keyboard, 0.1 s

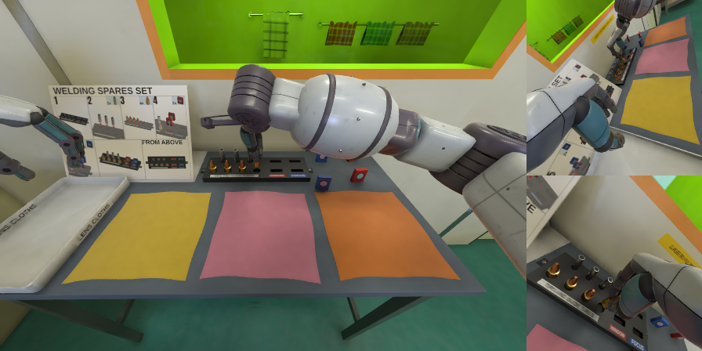R -25 311 476, 10 99 10, -6 -10 99, 5, tips 21 44 153, 30 68 154, 5 71 155. L -446 218 294, 0 100 0, -75 0 -66, 50, tips 21 -23 153, 30 -93 155, 5 -93 154. Base. Head 0 40. Camera 400, 0 64 76, 100 0 0

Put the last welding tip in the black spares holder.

R> f4 x5
